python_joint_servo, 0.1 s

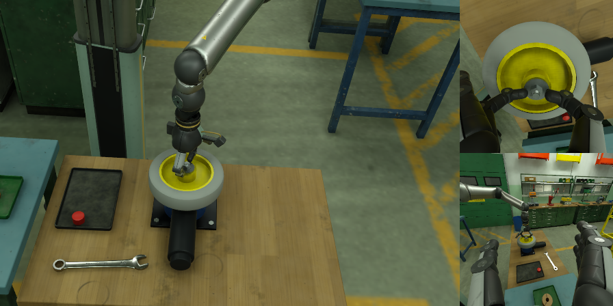R joints 48 48 -24 96 -65 42 139, 559 -123 552, 2 100 -7, 100 -1 8, 126, tips 0 -75 145, 23 74 147, 0 74 147, -23 74 147. L joints 87 69 -109 96 -68 -4 -71, 465 450 170, -1 1 -100, 99 -14 -1, 25, tips 0 22 129, 23 -102 129, 0 -20 130, -23 -102 130. Torso joints 893. Camera 1364 672 1108, -72 -9 -69, -21 97 9
right.servo_j([0.846, 0.835, -0.412, 1.669, -1.129, 0.735, 2.419])
right.gripper.move(0.126)
right.move_thumb(0.000, -0.075, 0.145)
right.move_index(0.023, 0.074, 0.147)
right.move_middle(0.000, 0.074, 0.147)
right.move_ring(-0.023, 0.074, 0.147)
left.servo_j([1.519, 1.198, -1.909, 1.681, -1.196, -0.065, -1.232])
left.gripper.move(0.025)
left.move_thumb(0.000, 0.022, 0.129)
left.move_index(0.023, -0.102, 0.129)
left.move_middle(0.000, -0.020, 0.130)
left.move_ring(-0.023, -0.102, 0.130)
torso.move(0.893)

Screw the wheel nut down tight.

left.servo_j([1.517, 1.198, -1.908, 1.683, -1.195, -0.066, -1.229])
left.move_thumb(0.000, 0.022, 0.128)
left.move_index(0.023, -0.101, 0.129)
left.move_middle(0.000, -0.020, 0.131)
left.move_ring(-0.023, -0.102, 0.129)
